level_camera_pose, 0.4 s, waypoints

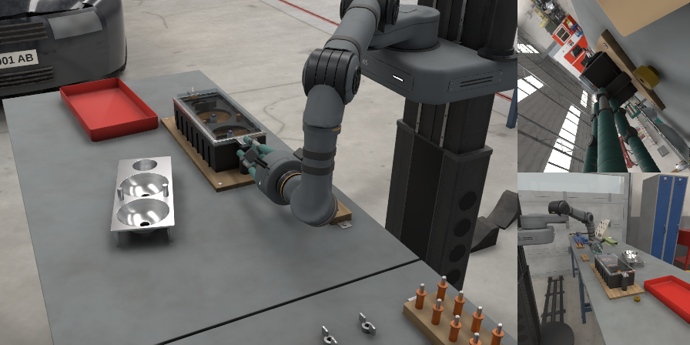R -25 585 1179, -43 6 90, 2 100 -6, 25. Base. Camera 667, 0 48 88, 100 0 0
R494646545457506590502600494025 B500500500

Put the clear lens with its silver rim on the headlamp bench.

R494644545457506590502600494024
